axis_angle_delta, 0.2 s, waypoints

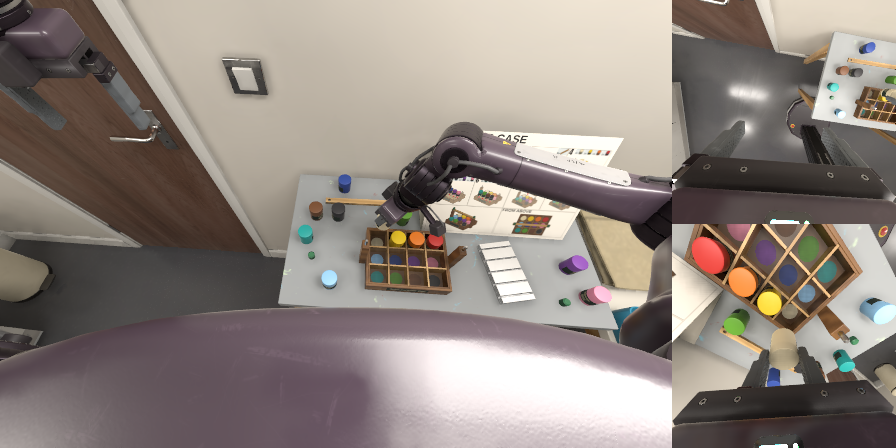R 453 -128 143, 21 18 -96, -67 75 0, 40. L 420 333 472, 0 0 -100, 0 -100 0, 110. Base. Head 0 62. Camera 119 1 729, 47 0 -88, 0 -100 0

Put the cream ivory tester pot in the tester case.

right position: -1.9 0.5 -2.3; rotation: 0.11 0.20 0.97 2.0; gripper: 0.1
left position: 0.0 0.0 0.0; rotation: 1.00 -0.08 -0.05 0.1
base: 0.0 0.0 0.0
head: 0.1 -0.1
